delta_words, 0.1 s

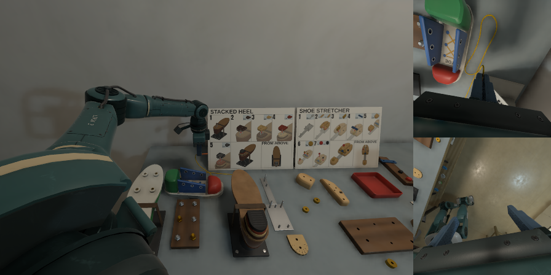R 455 186 -185, 0 100 0, 73 0 -68, 110. L -33 466 562, -1 100 0, -6 0 100, 3. Base. Head 43 34. Camera 587, 0 56 83, 100 0 0

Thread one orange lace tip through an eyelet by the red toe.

R right 1 tipaway 0 L right 1 tipaway 0 close 3 B496507497
